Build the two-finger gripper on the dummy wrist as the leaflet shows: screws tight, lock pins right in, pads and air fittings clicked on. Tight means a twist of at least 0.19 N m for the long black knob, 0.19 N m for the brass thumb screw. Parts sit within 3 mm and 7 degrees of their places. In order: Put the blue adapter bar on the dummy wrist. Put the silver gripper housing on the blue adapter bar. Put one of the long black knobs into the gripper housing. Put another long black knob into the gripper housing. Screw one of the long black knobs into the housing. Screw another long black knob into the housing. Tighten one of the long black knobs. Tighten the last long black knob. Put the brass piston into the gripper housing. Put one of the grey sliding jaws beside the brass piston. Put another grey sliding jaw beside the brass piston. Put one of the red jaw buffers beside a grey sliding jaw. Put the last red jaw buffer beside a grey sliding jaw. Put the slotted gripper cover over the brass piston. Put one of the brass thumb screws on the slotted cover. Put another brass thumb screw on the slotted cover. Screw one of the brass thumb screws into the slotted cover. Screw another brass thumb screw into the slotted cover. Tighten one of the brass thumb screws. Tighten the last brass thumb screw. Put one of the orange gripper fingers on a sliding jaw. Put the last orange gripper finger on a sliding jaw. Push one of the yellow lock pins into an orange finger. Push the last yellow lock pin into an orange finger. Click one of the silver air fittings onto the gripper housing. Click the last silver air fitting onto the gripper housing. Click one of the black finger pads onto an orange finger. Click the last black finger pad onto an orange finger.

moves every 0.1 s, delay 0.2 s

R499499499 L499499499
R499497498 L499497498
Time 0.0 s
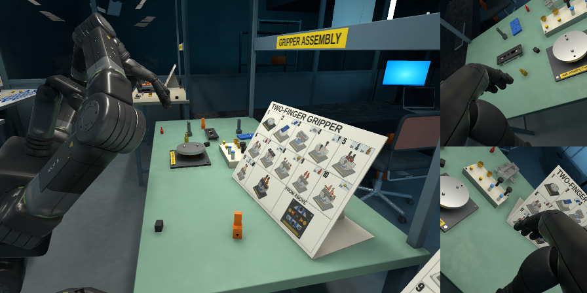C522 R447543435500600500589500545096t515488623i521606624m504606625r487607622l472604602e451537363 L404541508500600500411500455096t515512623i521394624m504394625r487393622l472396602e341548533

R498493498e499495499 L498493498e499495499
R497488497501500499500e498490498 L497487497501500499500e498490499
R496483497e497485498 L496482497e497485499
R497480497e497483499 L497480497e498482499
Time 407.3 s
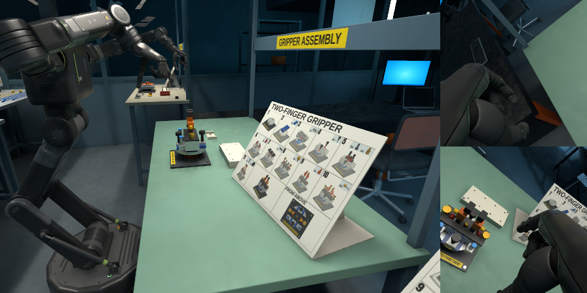C522 R446532472500600500598500521071t515488623i515605624m507544574r490540566l479539559e389503397 L440530654500600501402501479017t515476624i516431626m507457574r490460566l479461560e340500659

hold
hold
hold
hold
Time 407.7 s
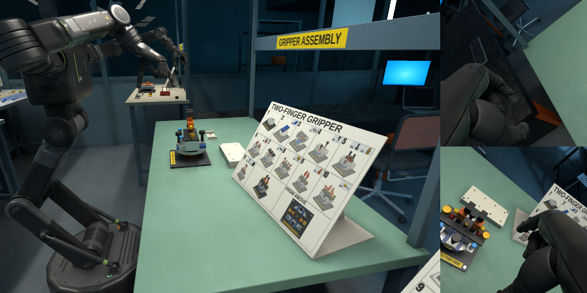C522 R446532472500600500598500521071t515488623i515605624m507544574r490540566l479539559e389503397 L440530654500600501402501479017t515476624i516431626m507457574r490460566l479461560e340500659

done
